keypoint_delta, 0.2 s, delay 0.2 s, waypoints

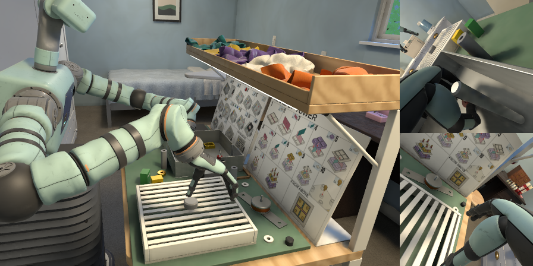R 41 375 560, 0 100 0, 100 0 1, 81, tips 13 -10 103, 18 89 104, 3 90 105. L -43 497 961, 3 100 -8, 4 8 100, 9, tips 14 -24 90, 15 -52 92, 5 -38 52. Base. Camera 521, 2 37 93, 100 -4 0

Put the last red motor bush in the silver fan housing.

R500500500501500500501501500t500500500i500500500m500500500 L506503499487498493488500510t500494497i501509496m500500500 B500500500
